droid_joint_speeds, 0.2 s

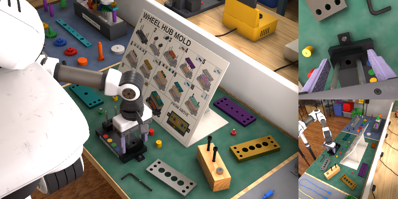R joints -92 97 94 137 89 82 46, 545 132 924, 1 0 -100, -100 1 -1, 71. Torso joints 672. Base. Camera 20 -628 1861, 47 61 -64, 79 -61 0

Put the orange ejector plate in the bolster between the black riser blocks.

[-0.02, 0.07, -0.18, 0.00, -0.18, 0.06, 0.02, 0.26, 0.000, 0.000, 0.000, 0.00]
